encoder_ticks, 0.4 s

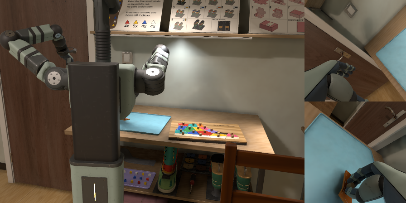R joints 115 8 34 104 10 15 -43, 493 -4 825, -1 0 -100, 74 68 -1, 7, tips 12 28 105, 20 47 106, 5 49 106, -9 35 53. L joints 167 59 45 121 72 -12 -34, 440 301 1116, 0 0 -100, -100 0 0, 81, tips 13 10 103, 18 -89 104, 3 -89 105, -11 -90 102. Torso joints 705. Base. Camera -1097 -281 1364, 96 6 -26, 6 -100 2
3352,2136,2437,3236,2165,2215,1564,7,12,28,105,20,47,106,5,49,106,-9,35,53,3948,2714,2559,3421,2866,1911,1662,81,13,10,103,18,-89,104,3,-89,105,-11,-90,102,705,0,0,2048

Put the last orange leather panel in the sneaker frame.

3391,2148,2444,3264,2184,2207,1590,0,12,33,103,20,45,105,5,48,105,-9,35,53,3949,2714,2559,3421,2866,1911,1662,81,13,10,103,18,-89,104,3,-89,105,-11,-90,102,705,0,0,2048
